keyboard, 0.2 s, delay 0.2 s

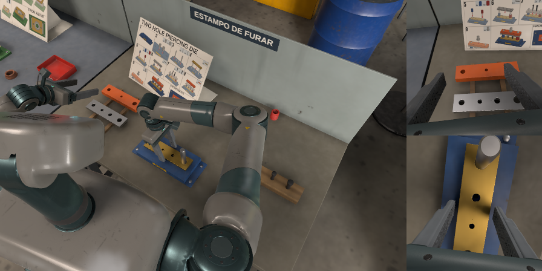R -153 993 591, 12 99 -8, -55 0 -84, 66. L -482 845 804, 40 57 72, 88 0 -48, 100. Base. Camera 1051, -1 83 56, 100 1 0

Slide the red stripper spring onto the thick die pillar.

R> d15 r13 w4 k1 e8 l1
